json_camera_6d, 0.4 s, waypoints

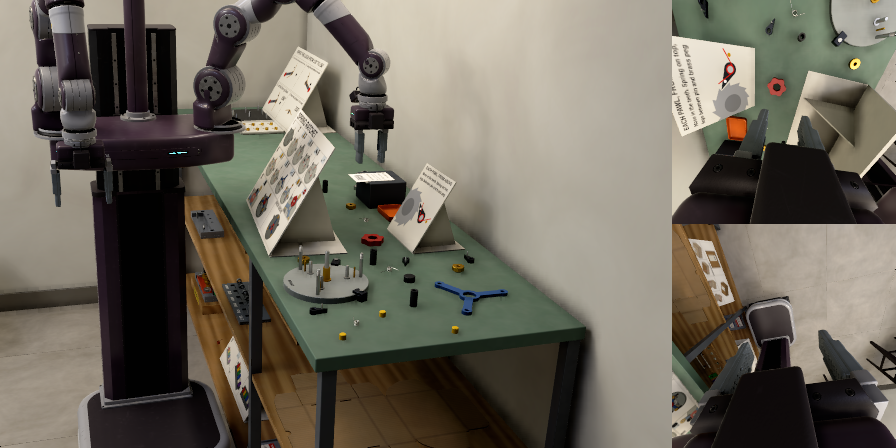R -544 -55 1808, -4 94 34, -95 7 -31, 94. L 82 -161 2017, -3 94 33, -97 6 -25, 44. Base. Camera 756, 4 -94 -34
{"right": {"position": [-0.544, -0.055, 1.808], "rotation": [0.312, 0.337, -0.888, -0.949, 0.069, -0.307], "gripper": 0.094}, "left": {"position": [0.082, -0.161, 2.017], "rotation": [0.254, 0.324, -0.911, -0.967, 0.055, -0.250], "gripper": 0.044}, "base": [0.000, 0.000, 0.000]}

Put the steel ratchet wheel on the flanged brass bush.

{"right": {"position": [-0.544, -0.056, 1.808], "rotation": [0.312, 0.337, -0.888, -0.949, 0.069, -0.307], "gripper": 0.094}, "left": {"position": [0.090, -0.192, 2.167], "rotation": [0.229, 0.341, -0.912, -0.973, 0.048, -0.226], "gripper": 0.044}, "base": [0.000, 0.000, 0.000]}
